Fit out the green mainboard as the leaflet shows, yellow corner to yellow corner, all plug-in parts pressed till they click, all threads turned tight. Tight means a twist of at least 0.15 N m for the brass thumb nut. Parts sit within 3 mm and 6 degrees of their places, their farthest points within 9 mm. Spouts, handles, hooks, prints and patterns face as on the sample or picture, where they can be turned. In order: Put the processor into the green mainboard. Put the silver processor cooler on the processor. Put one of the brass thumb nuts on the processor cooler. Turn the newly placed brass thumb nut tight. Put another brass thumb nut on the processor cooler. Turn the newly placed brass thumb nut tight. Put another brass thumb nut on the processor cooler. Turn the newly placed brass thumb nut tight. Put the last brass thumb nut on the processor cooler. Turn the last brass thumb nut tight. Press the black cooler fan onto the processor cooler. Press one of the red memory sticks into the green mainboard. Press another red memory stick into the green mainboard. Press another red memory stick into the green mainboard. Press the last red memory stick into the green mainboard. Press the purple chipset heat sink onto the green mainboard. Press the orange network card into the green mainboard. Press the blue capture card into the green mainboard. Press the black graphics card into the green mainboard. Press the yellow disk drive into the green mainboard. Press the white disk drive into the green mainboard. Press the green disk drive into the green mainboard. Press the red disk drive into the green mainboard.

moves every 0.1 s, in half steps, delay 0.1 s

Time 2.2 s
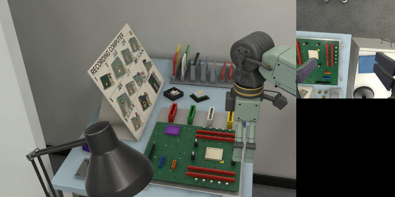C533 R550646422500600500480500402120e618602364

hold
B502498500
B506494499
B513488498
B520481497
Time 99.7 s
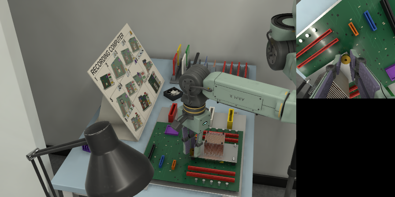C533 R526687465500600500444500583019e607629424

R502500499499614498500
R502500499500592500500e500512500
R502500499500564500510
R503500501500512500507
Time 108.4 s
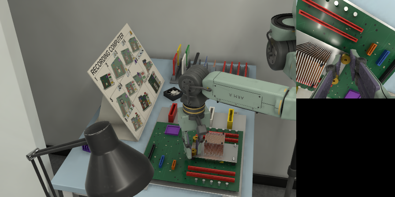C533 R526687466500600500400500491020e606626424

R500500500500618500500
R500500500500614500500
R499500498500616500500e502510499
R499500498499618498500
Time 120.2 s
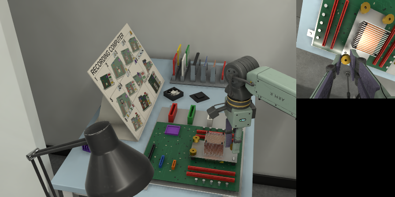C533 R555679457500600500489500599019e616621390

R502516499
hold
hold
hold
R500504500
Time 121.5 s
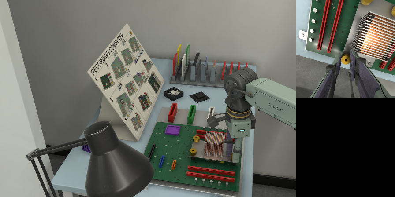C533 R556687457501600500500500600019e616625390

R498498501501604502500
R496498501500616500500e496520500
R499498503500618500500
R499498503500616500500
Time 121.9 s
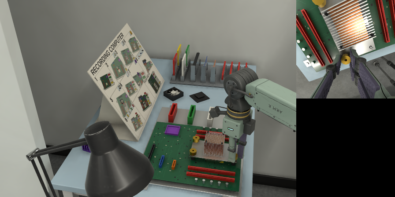C533 R556687457501600499569500572019e616627390

R499498503500616500500
R499498503500618500500
R499498503502616499500
R501498502502618499500
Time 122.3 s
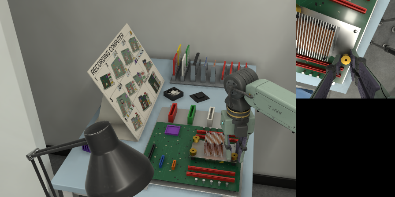C533 R556687457500600499600500506019e615630390

R501498502500618500500e497516499
R501498502500620500500
R501498502500618500500
R501498502500618500500
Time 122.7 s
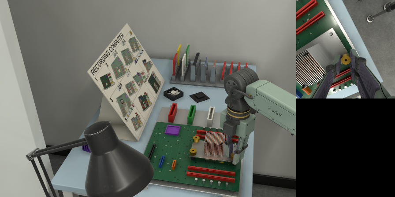C533 R556687457500600500570500428019e615633390

R503498501499616498500
R502498499499616498500
R502498499500612500500e497514503
R502498499500594500500
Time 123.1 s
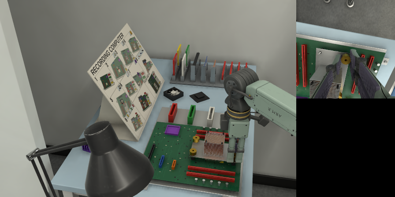C533 R556687457500600500491500400019e615634390

R502498499500566500500
R500498500498536501500
R500498500498512501500
R500498500500502500500
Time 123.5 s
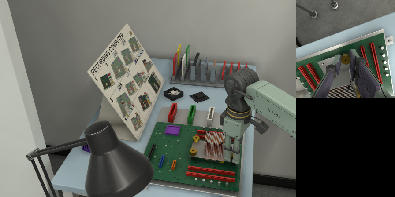C533 R556687458500600500443500418019e615636390

hold
R500498500500496500510
R500498500500476500508
R500498500500450500500
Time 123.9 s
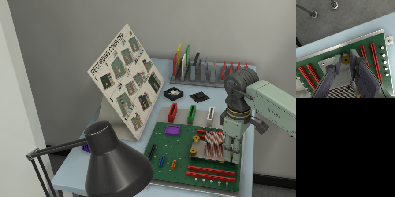C533 R556687458500600500445500417022e615636390

R498500501500420500500
R498500501500396500500
R498500501500384500500e498494501
R500500500500382500500
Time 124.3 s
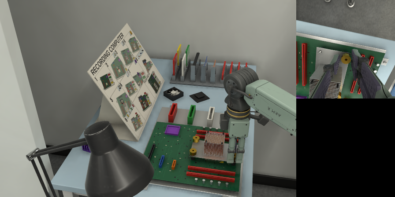C533 R556686458500600500505500400027e615634390

R500500500500382500500
R500500500500380500500
R500500500500382500500
R500500500501382502500
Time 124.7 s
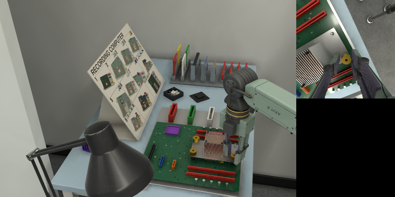C533 R556686458501600499579499439027e615632390

R500500500501380502500e504496499
R499500498500384500500
R499500498502384499500
R500500500500384500500
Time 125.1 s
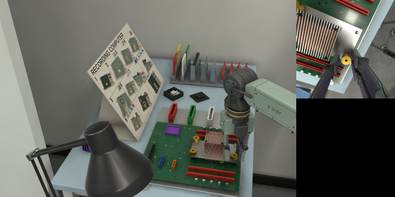C533 R555686457501600499598500522027e615630390

R500500500500382500500
R500500500501382502500
R502500499501382502500e504492500
R502500499500388500500
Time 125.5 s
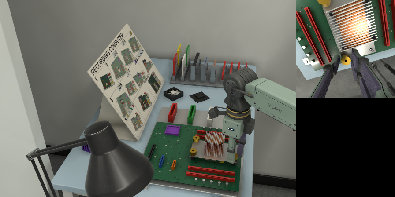C533 R555686457500600500547500588027e615626390

R500500500500406500500
R500498500500434500486
R500498500500488500500
R500500500500538500500
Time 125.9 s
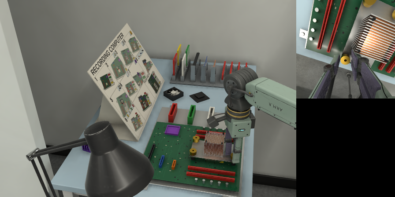C533 R556686457500600500491500600027e616624390

R498500501500580500500
R499500503500606500500
R499500503500618500500e497522499
R499500503500620500493
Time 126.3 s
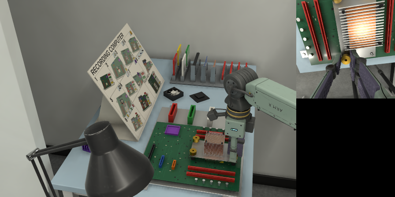C533 R556686457500600499549500587019e616626390

R499500503502620499504
R499500503500618500500
R499500503500618500500
R499500503500620500500
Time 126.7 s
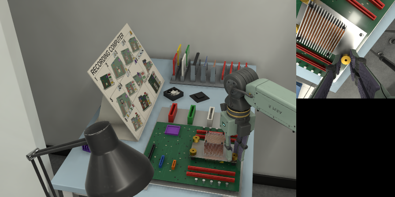C533 R556686457500600499596500529019e615629390

R498500501500618500500e497518499
R498500501500620500500
R498500501500620500500
R498500501500618500500
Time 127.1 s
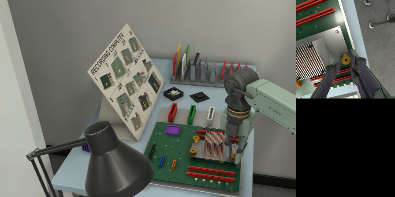C533 R556686458500600500578500437019e615632390

R498500501500620500500
R498500501500618500500e496514501
R498500501498620501500
R498500501498614501500
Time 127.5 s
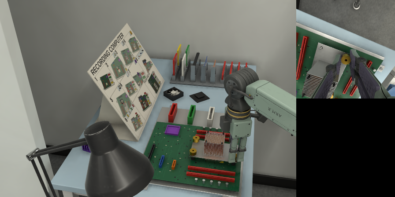C533 R556686458501600500501500400019e615634390

R498500501500594500500
R498500501500568500510
R498500501500514500507
R498500501500464500500
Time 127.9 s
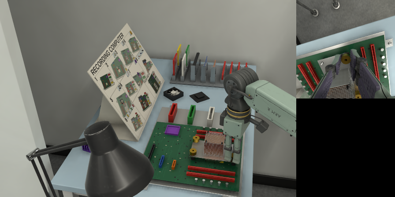C533 R556686458501600500446500416024e615635390

R500500500500422500500e500500500
R500500500501396502500
R500500500501384502500
R500500500500384500500
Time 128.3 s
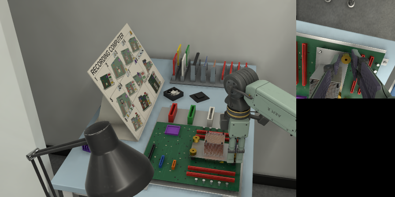C533 R556686458500600500504500400026e615635390

R500500500500382500500
R498500501500384500500e497494499
R500500500500382500500
R500500500500384500500
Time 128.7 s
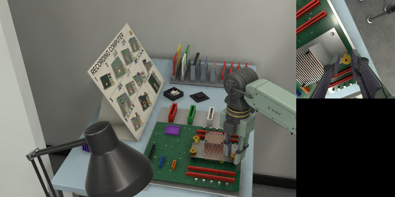C533 R556686458500600500579500439026e615632390

R500500500500382500500
R500500500501382502500
R499500498501382502500
R499500498502382499500e504496499
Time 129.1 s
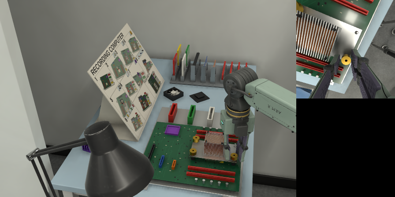C533 R556686458500600499598500521026e615629390

R500500500502380499500
R500500500500382500500
R502500499500382500500
R502500499500388500500
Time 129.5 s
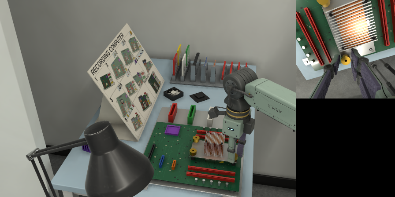C533 R555686457501600500546500589026e615627390

R500500500500406500500e502494499
R500500500500438500486
R500500500500488500500
R500500500500536500500
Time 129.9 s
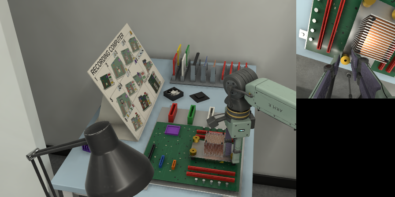C533 R556687457501600500490500600025e616625390

R500500500500580500500
R499500503500606500500
R499500503500616500500
R499500503500618500500
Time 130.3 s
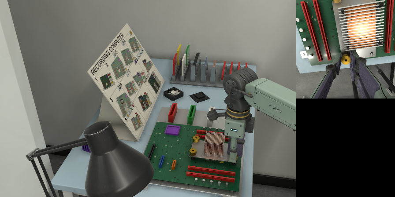C533 R556687457501600500549500587019e615626390

R499500503500618500504e497520499
R498500501500620500500
R498500501500618500500
R498500501500620500500
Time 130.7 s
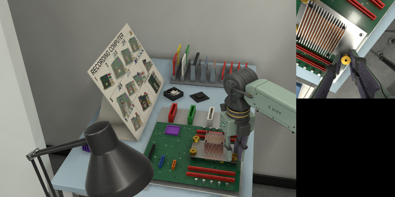C533 R556687457500600500596500529019e615630390

R498500501500620500500
R498500501500616500500
R498500501500618500500e498518501
R498500501500618500500
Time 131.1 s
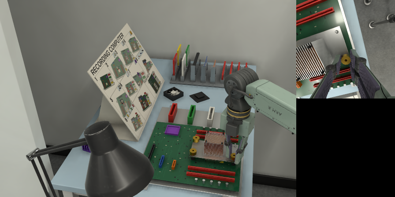C533 R556687458500600500577500437019e615631390

R498500501500618500500
R498500501500620500500
R498500501500616500500
R498500501500614500500
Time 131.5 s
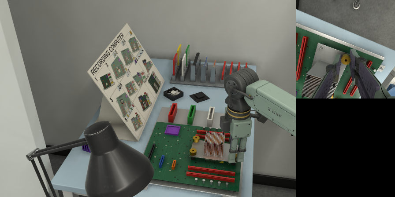C533 R556687458500600500512500401019e615634390

R498500501500594500500
R498500501500568500500e498510501
R498500501501536502500
R498500501501512502500
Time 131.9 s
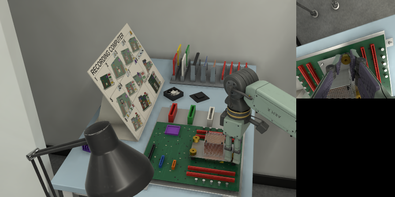C533 R556687457501600500443500418019e615635390

hold
hold
R498500501500474500510
R496500501500446500508
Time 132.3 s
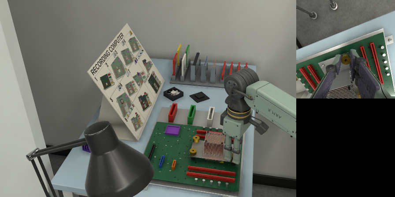C533 R556687457501600500442500418020e615636390

R498500501500416500500
R500500500500396500500
R500500500500384500500e502494499
R500500500500382500500
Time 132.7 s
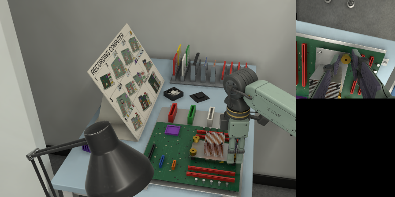C533 R556687458501600500504500400027e615634390

R500500500500380500500
R500500500500382500500
R500500500500384500500e500494500
R500500500500384500500
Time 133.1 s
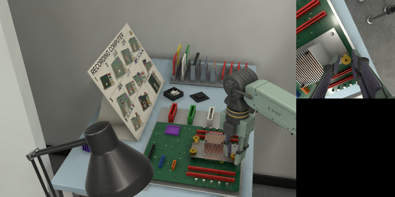C533 R556687458501600500572499431027e615632390

R498500501500382500500
R500500500500384500500
R500500500500384500500e502492499
R499500498500382500500
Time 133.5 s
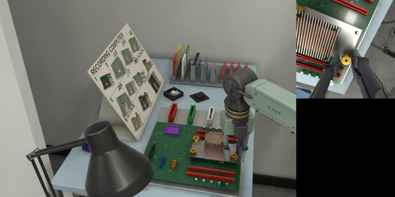C533 R556687458501600500598499521027e615630390

R500500500500382500500
R502500499500382500500
R502500499500384500500e502490499
R500498500500388500500
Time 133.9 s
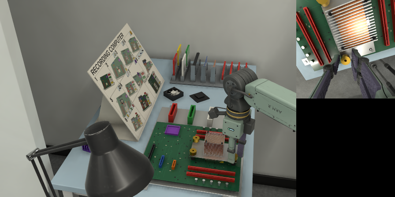C533 R556687457501600500547500588027e615627390

R500500500500404500500
R500500500500434500485
R500500500500486500500
R500500500498538501500
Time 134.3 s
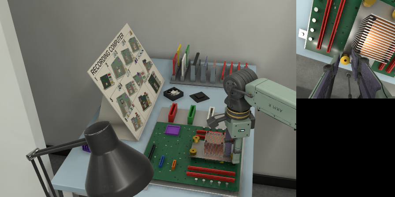C533 R556687457501600500490500599026e616625390

R500500500498580501500e499512498
R498500501500606500500
R498500501502616499500
R498500501500620500500
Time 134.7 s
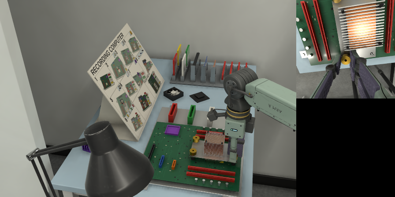C533 R556687457501600500549500587020e615627390

R498500501500618500504
R498500501500618500500e497518499
R498500501500616500500
R498500501500616500500
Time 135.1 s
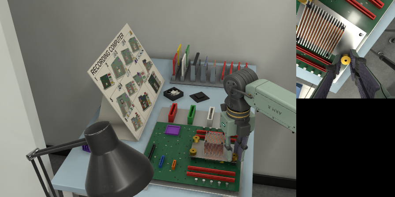C533 R556687457501600500598500518019e615630390

R498500501500618500500
R498500501500616500500
R498500501500616500500e498516501
R498500501500618500500
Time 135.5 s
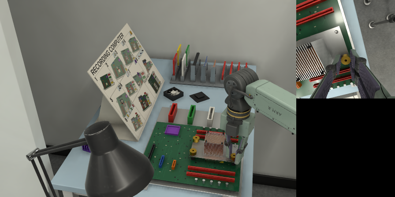C533 R556687458500600500583500445019e615632390

R498500501500620500500
R498500501500618500500
R498500501500618500500
R498500501500616500500e496514501
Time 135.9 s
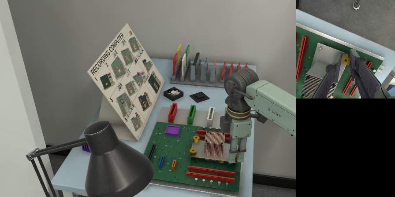C533 R556687457501600500501500400019e615634390

R498500501500592500500
R498500501500562500510
R499500503500514500507
R499500503500464500500
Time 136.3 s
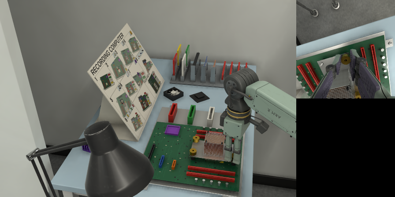C533 R556687457501600500446500416021e615636390

R498500501500420500500
R499500498501394502500
R500500500501384502500
R500500500500382500500e500496500
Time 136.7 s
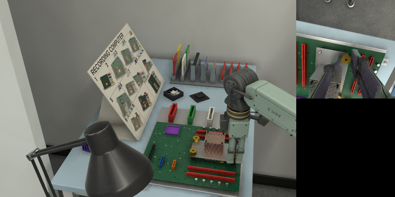C533 R556687458500600500504500400027e615634390

R500500500500384500500
R500500500500382500500
R500500500500382500500
R497500499500382500500
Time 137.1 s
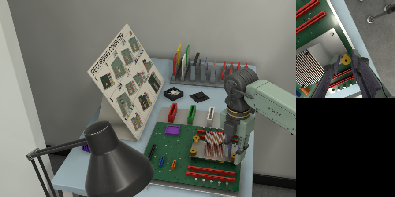C533 R556687458500600500579499439027e615633390

R497500499500382500500
R500500500501382502500e504496499
R502500499501382502500
R502500499502382499500
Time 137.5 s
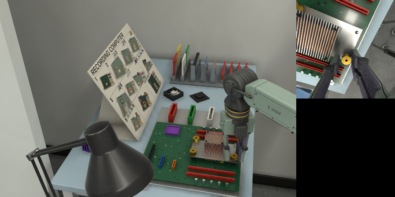C533 R555687458500600500598500521027e615630390

R500500500502384499500
R500500500500382500500
R500500500500380500500e500490500
R500500500500386500500
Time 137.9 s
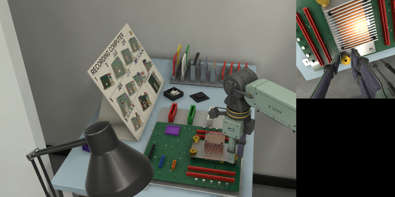C533 R556687457501600500547500588027e615628390

R500500500500406500500
R500498500500436500486
R500500500500486500500
R500500500500538500500
